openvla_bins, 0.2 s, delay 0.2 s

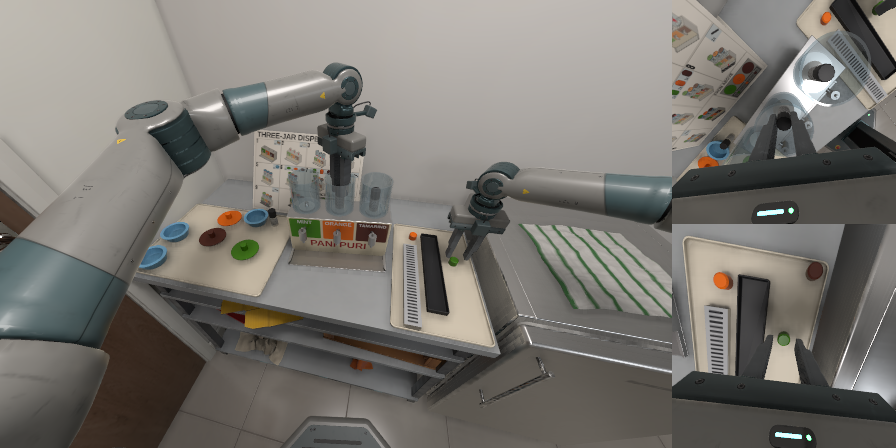R 374 92 688, 0 74 67, 98 13 -15, 41. L 12 -98 639, 0 74 67, 65 51 -57, 25. Base. Head 2 42. Camera 581, 0 -74 -67

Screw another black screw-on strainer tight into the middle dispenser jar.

128 128 128 128 128 128 81 128 128 128 128 128 128 79 128 128 128 128 128
